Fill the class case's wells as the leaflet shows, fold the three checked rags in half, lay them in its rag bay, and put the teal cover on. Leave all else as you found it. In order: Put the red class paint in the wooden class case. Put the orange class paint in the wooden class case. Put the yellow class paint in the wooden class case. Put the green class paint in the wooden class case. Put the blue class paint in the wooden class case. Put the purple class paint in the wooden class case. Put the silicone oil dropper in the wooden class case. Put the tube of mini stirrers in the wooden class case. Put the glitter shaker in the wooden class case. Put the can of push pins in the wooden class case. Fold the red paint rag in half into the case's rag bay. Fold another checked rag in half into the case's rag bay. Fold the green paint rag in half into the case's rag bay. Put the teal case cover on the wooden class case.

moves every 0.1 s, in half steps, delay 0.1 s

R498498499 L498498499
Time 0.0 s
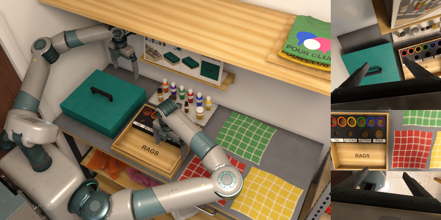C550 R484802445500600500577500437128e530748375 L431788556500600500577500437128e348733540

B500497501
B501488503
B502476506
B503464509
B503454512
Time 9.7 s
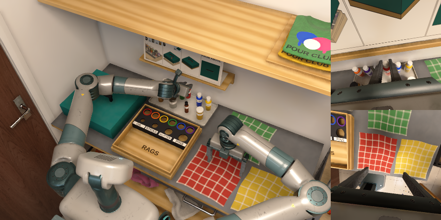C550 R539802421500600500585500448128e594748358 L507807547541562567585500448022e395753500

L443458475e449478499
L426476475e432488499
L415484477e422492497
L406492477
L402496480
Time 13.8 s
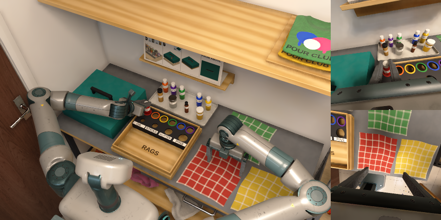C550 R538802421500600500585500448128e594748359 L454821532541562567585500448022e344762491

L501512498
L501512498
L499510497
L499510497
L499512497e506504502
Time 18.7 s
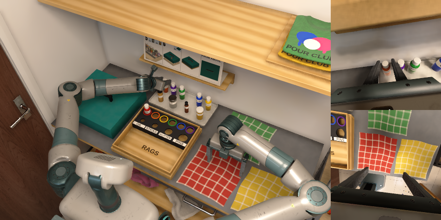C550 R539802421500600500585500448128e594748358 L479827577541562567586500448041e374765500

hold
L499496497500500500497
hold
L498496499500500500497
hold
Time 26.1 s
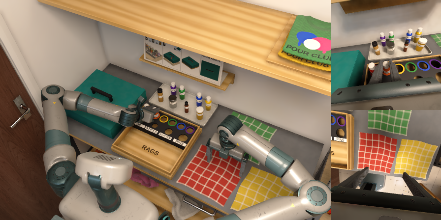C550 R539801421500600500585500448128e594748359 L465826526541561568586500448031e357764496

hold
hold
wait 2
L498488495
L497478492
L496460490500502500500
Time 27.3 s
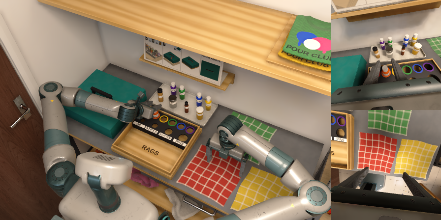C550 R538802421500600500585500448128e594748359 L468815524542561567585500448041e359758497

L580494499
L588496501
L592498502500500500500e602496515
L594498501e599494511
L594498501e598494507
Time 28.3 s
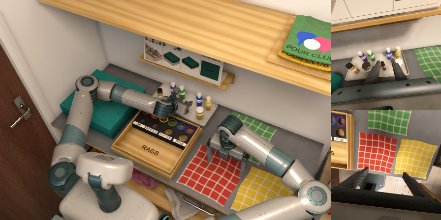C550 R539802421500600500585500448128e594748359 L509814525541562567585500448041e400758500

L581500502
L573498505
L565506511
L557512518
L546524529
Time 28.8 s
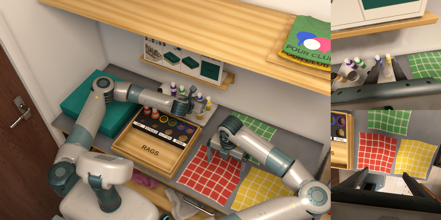C550 R539802421500600500585500448128e594747358 L526816527541562567585500448041e416759498

L536532538e536524491
L529536542
L522534541
L518530535
L516526530
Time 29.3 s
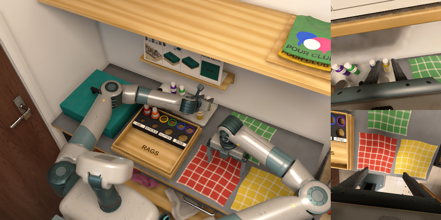C550 R539802421500600500585500448128e594747358 L533824536541562567585500448041e422764496

L513518522
L509512516
L503506508
hold
hold
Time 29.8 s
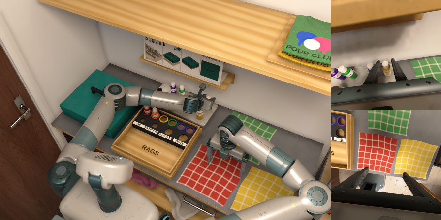C550 R539802421500600500585500448128e594747358 L536827539541562567585500448041e424767495

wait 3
L496498500
hold
hold
L496498499
hold
hold
L498498499500500500497
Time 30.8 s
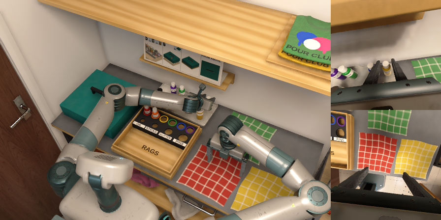C550 R539802421500600500585500448128e594747358 L535827540541562567585500448041e424767495

hold
L498498499500500500497
hold
L496498499500500500497
hold
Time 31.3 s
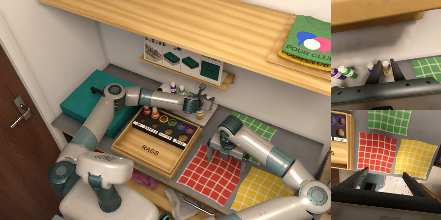C550 R539802421500600500585500448128e594747358 L535827540541562567585500448032e424767495

L498498499500500500497
hold
L499498497500500500497
hold
L496498499500500500497
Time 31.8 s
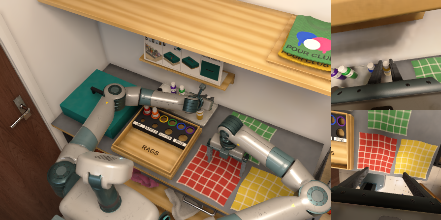C550 R539802421500600500585500448128e594747358 L535827540541562567585500448026e424767495

hold
L496500499500500500497
hold
hold
L497492497
L494482493500500500497
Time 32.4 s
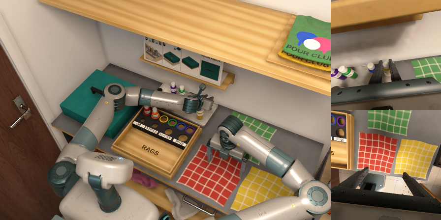C550 R539802421500600500585500448128e594747358 L535826540541562567585500448022e424767495

L490460487e492472503
L485440483
L484424476
L481418473
L481422473e486456503
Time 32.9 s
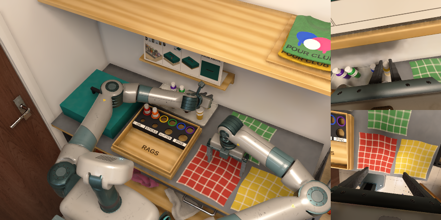C550 R539801421500600500585500448128e594748358 L533814535541561567585500448022e421759496

L480432475e484458502
L472444478e481466503
L461458480e467474506
L444470480e455484510
L431480479e439484512
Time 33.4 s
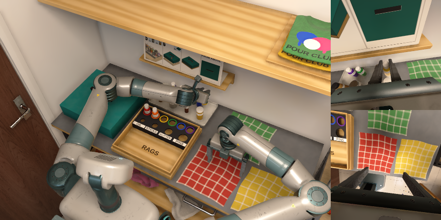C550 R539802421500600500585500448128e594748358 L526803530541561567585500448022e414751497

L418486480
L410490482
L406494482
L405496484
L405498486e412498506
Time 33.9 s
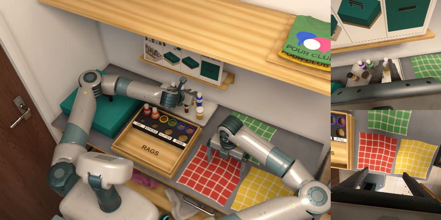C550 R539802421500600500585500448128e594748358 L509801527541561567585500448022e396750500

L406498486
L408498487
L413498487
L421500488
L430504487
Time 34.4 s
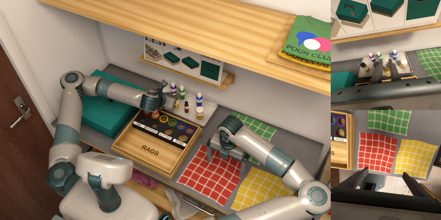C550 R539802421500600500585500448128e594748358 L489801524541561567585500448022e378750500

L439514486e442506494
L446524483
L462538481
L476550480
L486552486
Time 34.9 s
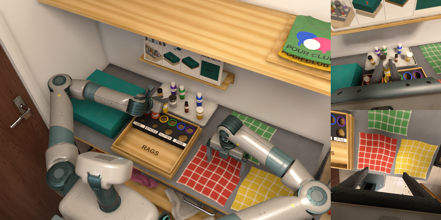C550 R538801421500600500585500448128e594747358 L477806521541561567585500447022e368754499

L491546490
L496534494
L497522497
L499512497
hold
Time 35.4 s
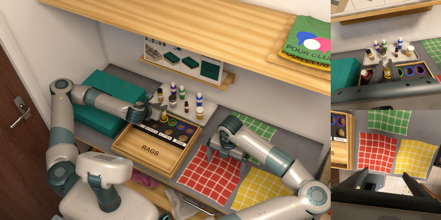C550 R539802421500600500585500448128e594747359 L476815519541561567585500448022e368759499

hold
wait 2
L501502498
L501506498e504498501
L501510498
L501510498
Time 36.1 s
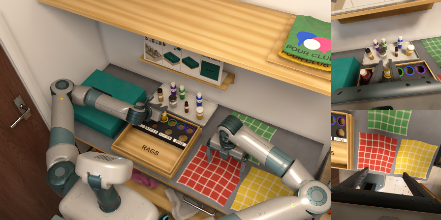C550 R539802421500600500585500448128e594747358 L476817519541562567585500448022e369759499

L501512498
L499512497
L499512497
L499512497
L499512497
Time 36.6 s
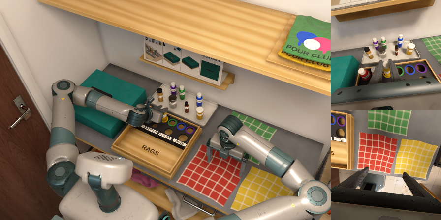C550 R539802421500600500585500448128e594747359 L476820519541562567585500448022e369761499

L499512497
L499512497
L499512497
L499512497
L499512497
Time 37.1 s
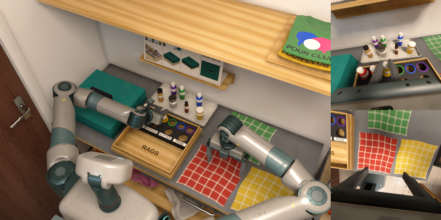C550 R539802421500600500585500448128e594747358 L476823519541562567585500448022e369764499

L499512497
L499512497
L499512497
L498512499498500499500
L498510499
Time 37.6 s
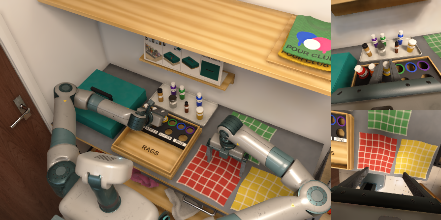C550 R539802421500600500585500448128e594747359 L476826519541561567585500448022e370766499

L499498497500500500500
hold
hold
hold
hold
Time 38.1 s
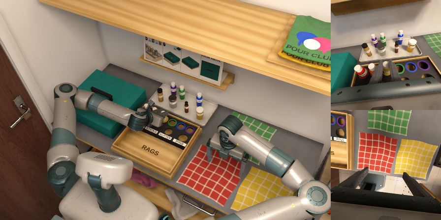C550 R539802421500600500585500448128e594747359 L476826519541561567585500448022e370766499

hold
L498498499498500499519
hold
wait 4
L498488495
L496476494
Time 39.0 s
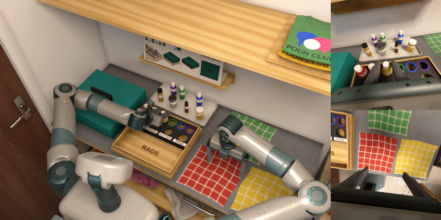C550 R539802421500600500585500448128e594747358 L476826519541562567585499448041e369766499

L496458490
L495448491
L503446503
L511456522e506470500
L524472542e516474502
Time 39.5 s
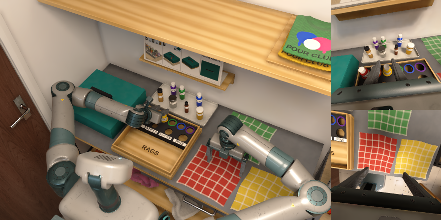C550 R538801421500600500585500448128e594747358 L476816520541562567585499448041e368760499

L534486556
L541494570
L545498576500500500500
L548500579
L549498582e545498505
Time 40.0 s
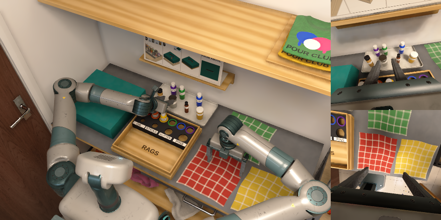C550 R539802421500600500585500448128e594747359 L484815533541562567585500448041e374759500

L548502579
L545508576
L542522568
L538534562
L532538554e546522503
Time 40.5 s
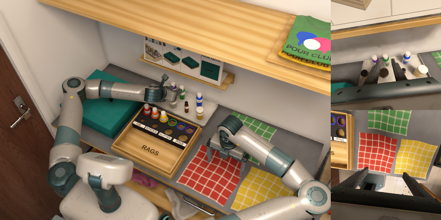C550 R539801421500600500585500448128e594748358 L495817550541562566585500448041e384761501

L527536545
L522532537
L519528529
L513522522
L509516516
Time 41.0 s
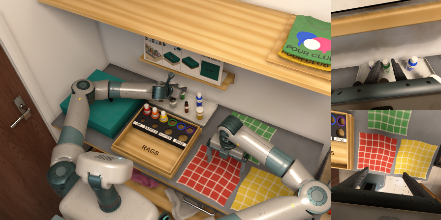C550 R539802421500600500585500448128e594747358 L501825560541562567585500448041e391765501

hold
hold
L500498500
hold
hold
hold
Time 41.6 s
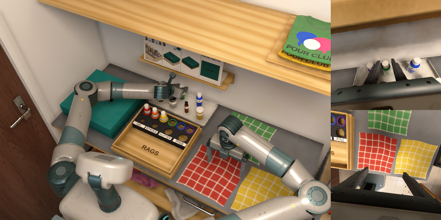C550 R539802421500600500585500448128e594747358 L502827562541562567585500448041e392766501

hold
L499498497500500500497
hold
L498498499500500500497
hold
L496498499500500500497
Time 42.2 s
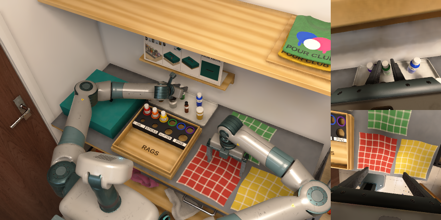C550 R539802421500600500585500448128e594747358 L502827562541562567585500448034e392766501

hold
L499498497500500500497
hold
L499498497500500500497
hold
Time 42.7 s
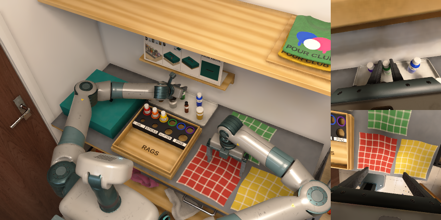C550 R539801421500600500585500448128e594747358 L502827562541562567585500448026e392766501

L498500499500500500497
hold
L498502499500500500497
hold
hold
L495494496499500502497
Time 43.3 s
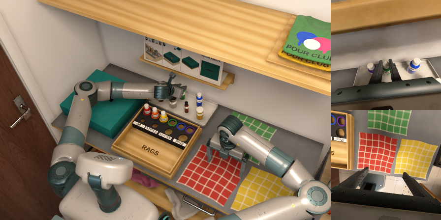C550 R539802421500600500585500448128e594747358 L502826562541561567585500448022e392766501

L495482491
L491462486
Re499500502 L488440480e489464500
L484422474e483452500
L483416472
